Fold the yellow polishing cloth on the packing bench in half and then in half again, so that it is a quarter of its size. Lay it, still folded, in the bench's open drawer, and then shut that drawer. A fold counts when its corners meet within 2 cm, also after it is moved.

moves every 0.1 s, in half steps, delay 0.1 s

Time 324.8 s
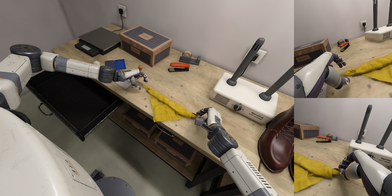C550 R569643341478581554557466575000t515543624i523553625m506554625r490543556l478542551e576591217 L497641392554584499443535426043t515482625i524425626m506424625r490459563l478461558e377589372

L481478411526488503500
L489488403528486501500r500501501l501500500
L495494402528486501500
R500500500 L502502401528484501500e572560505
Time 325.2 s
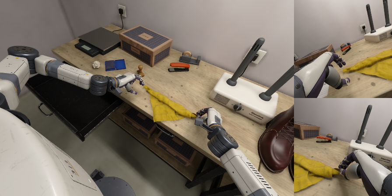C550 R569643340478581554557466575000t515543624i523553625m506554625r490543556l478542551e576591217 L492635376551584519449547428044t515483625i524424626m506424625r490459565l478461560e376592372

L506512399529484499500e596572499
L512518401529484497500e610584487
L518524402531482497500e623596471
L522528402531482497500e619606448
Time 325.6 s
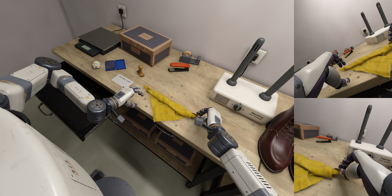C550 R569643340478581554557466575000t515543624i523553625m506554625r490543556l478542551e576591217 L493636356549577541458562434044t515483625i524424626m506424625r490460566l479461560e394606371

L527532405529482499500e597618422
L540538422525484498500e570616405
L555546441521488498500e549602399
L565548469517490497500e532578412
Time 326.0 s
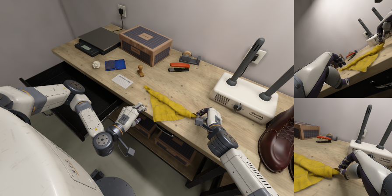C550 R569643340478581554557466575000t515543624i523553625m506554625r490543556l478542551e576591217 L499642338543566562467575443044t515483625i524424626m506424625r490460566l479461560e414629356

L567548488513492498500e526558423
L555538498508496499500e517540442
L536526500506498499500e508526457
L518514501e500514476
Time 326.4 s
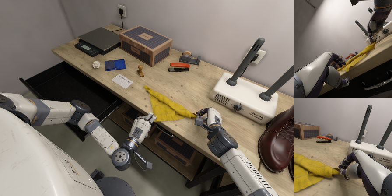C550 R569643340478581554557466575000t515543624i523553625m506554625r490543556l478542551e576591217 L512651334540559571471581449044t515483625i524424626m506424625r490460566l479461560e420643340

hold
hold
hold
hold
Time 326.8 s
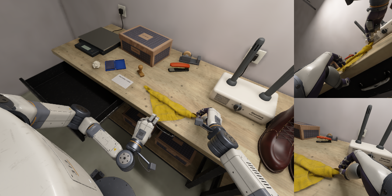C550 R569643340478581554557466575000t515543624i523553625m506554625r490543556l478542551e576591217 L514653334540557572471582450044t515483625i524424626m506424625r490460566l479461560e420644337

L506496511498500500500
L511494520496500499500
L513494527496500501500
L515494529495500503500
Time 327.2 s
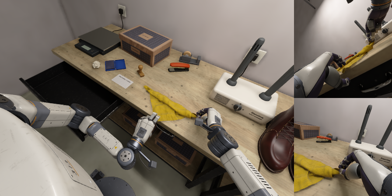C550 R569643340478581554557466575000t515543624i523553625m506554625r490543556l478542551e576591217 L515652336540558571472581449044t515483625i524424626m506424625r490460566l479461560e420644338

L513490527493500503500
L511488520493502503500
L506484511491500504500
L503482507491500504500
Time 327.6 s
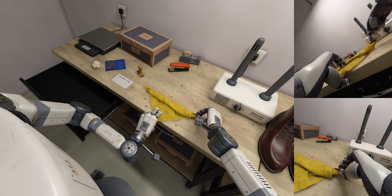C550 R569643340478581554557466575000t515543624i523553625m506554625r490543556l478542551e576591217 L518651341539562568470578446044t515483625i524424626m506424625r490460566l479461560e421642340

L501482504493500505500
L500486502e506492509
L500492502498500502500
hold
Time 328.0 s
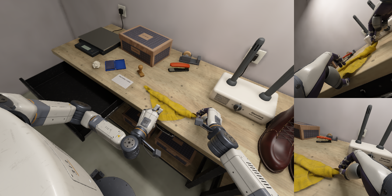C550 R569643340478581554557466575000t515543624i523553625m506554625r490543556l478542551e576591217 L518647342537566565467575442044t515483625i524424626m506424625r490460566l479461560e422641341

hold
hold
L498502498t500494500i500506500m500505500
L499504496
L497504495t500495500i500506500m500505500
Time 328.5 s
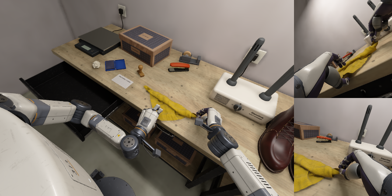C550 R569643340478581554557466575000t515543624i523553625m506554625r490543556l478542551e576591217 L518647342537567565467574442038t515480625i524427626m506427625r490460566l479461560e422641342

L499504496t500495500i500506500m500505500
L499506496t500496500i500506500m500505500
L499506496t500495500i500506500m500505500
L497504495t500495500i500506500m500505500
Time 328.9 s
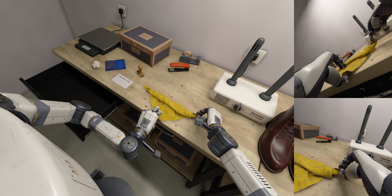C550 R569643340478581554557466575000t515543624i523553625m506554625r490543556l478542551e576591217 L517648341537567565467574442025t515474625i524435626m506433625r490460566l479461560e422641341

L497504495t500495500i500506500m500505500
L497506495t500495500i500506500m500505500
L499506496t500495500i500506500m500505500
L499506496t500495500i500506500m500505500
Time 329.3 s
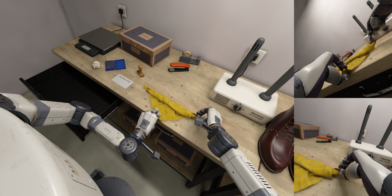C550 R569643340478581554557466575000t515543624i523553625m506554625r490543556l478542551e576591217 L517649340537567565467574442012t515468625i524442626m506439626r490460566l479461560e421642340

L499504496t500494500i500507500m500506500
L497504495t500494500i500507499m500506500
L496504497t500494500i500507499m500506500
L498506498t500494500m500506500
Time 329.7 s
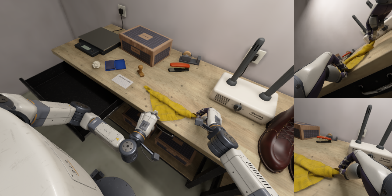C550 R569643340478581554557466575000t515543624i523553625m506554625r490543556l478542551e576591217 L516650339537567565467574442000t515461625i524450626m506446626r490460566l479461560e421642340

L498506498t500492499i499503499m500506499
L499504496m500505499
Lt501492497i498504499m499504498
Lt501487496i497507498m499506497r500499498l500500498
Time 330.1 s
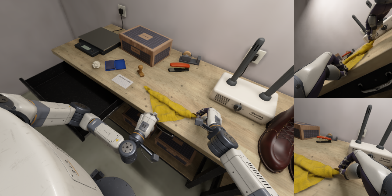C550 R569643340478581554557466575000t515543624i523553625m506554625r490543556l478542551e576591217 L516651339537567565467574442000t515460626i525451625m507450627r490460566l479461560e420643339

Lt502485494i497508497m499507496r500500497l501500497
Lr500500497
Lt502485495r500500497l501499497
Lr500500497
